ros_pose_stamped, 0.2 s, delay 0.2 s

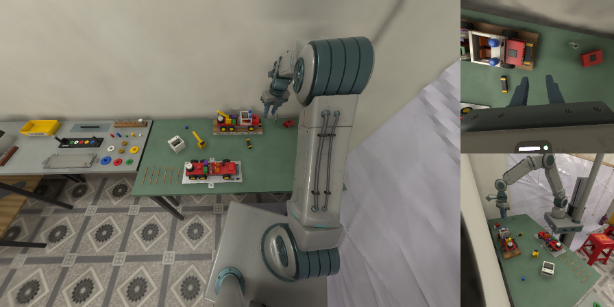R 606 161 140, 5 4 -100, 55 -83 0, 30. Base. Camera -9 186 675, 52 14 -84, 28 -96 1
pose: {position: {x: 0.6059, y: 0.1613, z: 0.1397}, orientation: {x: -0.957, y: -0.288, z: -0.031, w: 0.012}}
gripper: {position: 0.0296}
base: {forward: 0.0000, left: 0.0000, turn_left: 0.000}

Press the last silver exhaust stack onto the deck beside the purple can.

pose: {position: {x: 0.6867, y: 0.1166, z: 0.1065}, orientation: {x: -0.986, y: -0.164, z: -0.041, w: 0.007}}
